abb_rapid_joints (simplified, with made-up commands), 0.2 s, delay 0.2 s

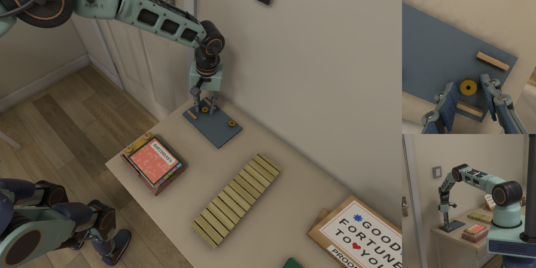R joints 36 76 -11 50 13 54 -58, 533 -428 33, 0 0 -100, -21 98 0, 37. Torso joints 423. Base. Camera 56 -579 676, 49 17 -86, 35 -94 2
MoveAbsJ [35.8,76.4,-10.9,50.3,13.1,54.3,-58.3], v10, fine, tool0;
g_MoveTo 36.7;
Set_torso [423.0];
Set_base [0.0,0.0,0.0];

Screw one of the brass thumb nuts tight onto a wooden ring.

MoveAbsJ [35.7,77.2,-11.1,49.1,12.9,55.0,-58.0], v30, fine, tool0;
g_MoveTo 16.6;
Set_base [-0.1,-0.1,0.0];
